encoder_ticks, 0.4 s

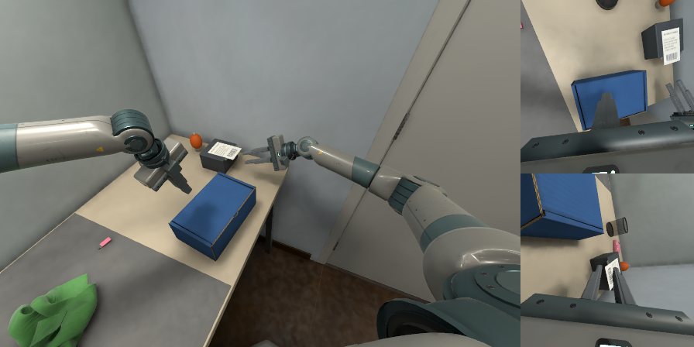R joints 46 44 -54 82 -76 31 -118, 775 -196 133, 56 72 -41, 52 7 85, 26. L joints 95 29 -101 108 -98 68 124, 610 48 207, 19 -19 -96, 64 -72 27, 0. Torso joints 885. Base. Camera 134 -28 698, 67 -23 -71, -33 -94 0
2571,2549,1432,2982,1184,2404,704,26,3126,2377,904,3281,932,2819,3453,0,885,0,0,2048

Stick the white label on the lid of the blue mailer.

2542,2436,1553,2805,1251,2445,301,26,3125,2378,904,3282,932,2819,3453,0,885,0,0,2048
